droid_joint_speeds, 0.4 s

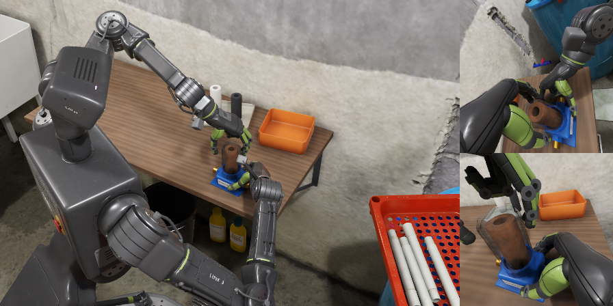R joints 35 30 -43 105 65 -54 38, 460 9 28, -25 68 -69, 93 37 2, 63, tips 15 5 126, 24 83 125, 6 83 125, -10 43 56, -22 42 51. L joints 118 32 -114 119 -107 50 -116, 444 34 133, 0 1 -100, -84 54 1, 65, tips 15 -6 124, 24 -87 126, 6 -87 125, -10 -40 66, -22 -40 59. Torso joints 336. Base. Camera -158 -826 1063, 43 61 -67, 81 -58 -1

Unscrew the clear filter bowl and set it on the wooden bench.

[0.00, 0.00, 0.00, 0.00, 0.00, 0.00, 0.00, 0.50, 0.000, 0.000, 0.000, 0.000, 0.000, 0.000, 0.000, 0.000, 0.000, 0.000, 0.000, 0.000, 0.000, 0.000, 0.000, -0.10, 0.13, 0.05, -0.18, 0.62, -0.31, -1.32, 0.32, 0.000, 0.000, 0.000, 0.000, 0.000, 0.000, 0.000, 0.000, 0.000, 0.000, 0.000, 0.000, 0.000, 0.000, 0.000, 0.000, 0.000, 0.000, 0.000]
